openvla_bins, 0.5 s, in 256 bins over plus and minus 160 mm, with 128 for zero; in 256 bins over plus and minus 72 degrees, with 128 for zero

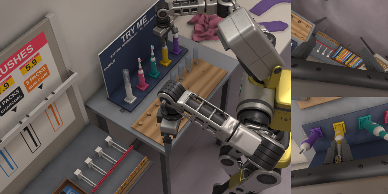R 95 -271 1960, 8 63 77, -60 65 -47, 12. L 88 122 1233, 8 63 77, -27 76 -59, 110. Base. Camera 1514, -8 -63 -77

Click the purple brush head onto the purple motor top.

128 128 128 128 128 128 68 128 128 128 128 128 128 255 128 128 128
